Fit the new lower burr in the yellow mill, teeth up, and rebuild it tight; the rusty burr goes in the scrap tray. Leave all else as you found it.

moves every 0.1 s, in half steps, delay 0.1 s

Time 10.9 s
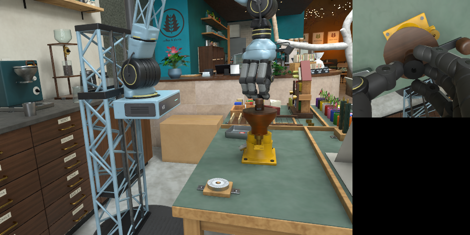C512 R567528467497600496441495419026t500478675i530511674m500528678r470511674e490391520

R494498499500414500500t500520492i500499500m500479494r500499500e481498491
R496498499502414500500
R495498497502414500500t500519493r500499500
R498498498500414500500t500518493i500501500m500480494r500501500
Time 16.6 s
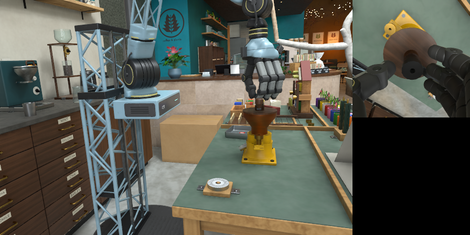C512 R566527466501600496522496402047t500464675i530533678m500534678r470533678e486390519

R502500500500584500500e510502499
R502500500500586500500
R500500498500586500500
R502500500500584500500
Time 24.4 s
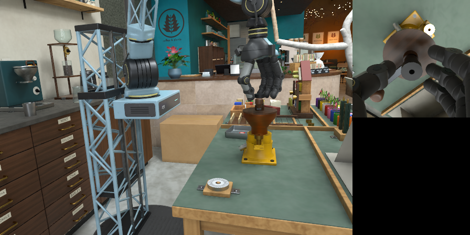C512 R566527465504600501595496531046t500464676i530533678m500533678r470533678e480391510

R500500502500584500500
R500498502500584500500
R500498502500584500500
R500500502500582500500
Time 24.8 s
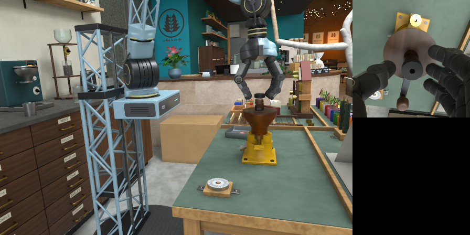C512 R566527466504600499595496469046t500464676i530533678m500533678r470533678e483390514

R500500502500580500500
R500500502500580500500
R502500502498580500500
R502500502498580500500e507500505
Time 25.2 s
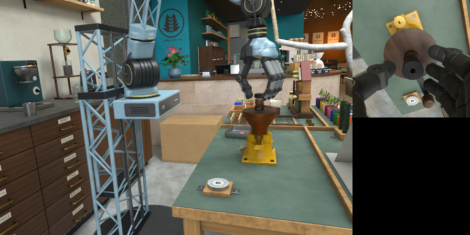C512 R566527466502600497561496421046t500464676i530533678m500533678r470533678e485390517

R502500500500582500500
R500500498500584500500
R502500500500584500500
R502500502500584500500
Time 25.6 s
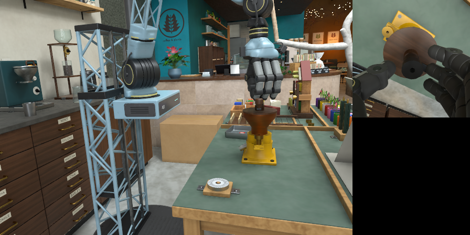C512 R567527466500600496504496400046t500464676i530533678m500533678r470533678e487390518

R500500500500584500500
R500500500500584500500
R502500500500584500500
R502500500500584500500
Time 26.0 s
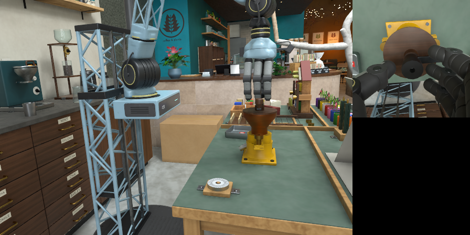C512 R567527466497600497445496417046t500464676i530533678m500533678r470533678e490391520

R502500500500584500500
R500498500498584500500
R500500498498584500500
R500500498500584500500e508502499
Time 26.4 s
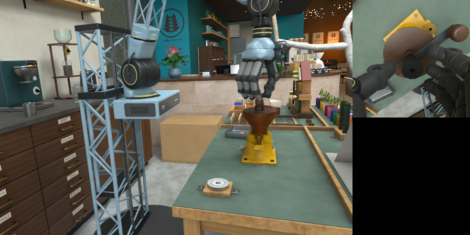C512 R567527466496600498407496465046t500464676i530533678m500533678r470533678e492391521

R500500498500582500500
R500500498500556500500
R502500502500524500500
R500500500
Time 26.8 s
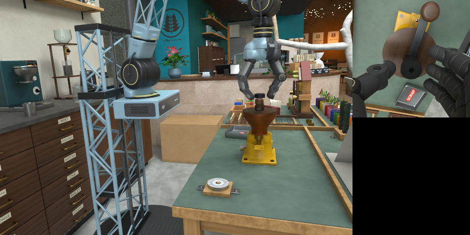C512 R567527466496600500401496513046t500464676i530533678m500533678r470533678e494391521

hold
hold
hold
Rt500503500i500497500m500497500r500498500
R500500500500498500500t500506500i500494500m500493500r500494500
